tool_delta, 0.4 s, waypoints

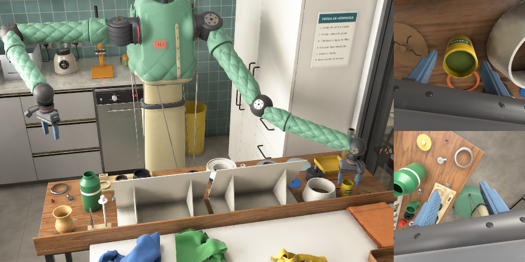R -671 951 1701, 0 100 0, -80 0 60, 68. L 754 1207 1683, 0 100 1, -99 0 12, 74. Base. Camera 2081, 0 48 88, 100 -1 0

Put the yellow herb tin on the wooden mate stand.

R500500500 L500501518500500500500 B500500500
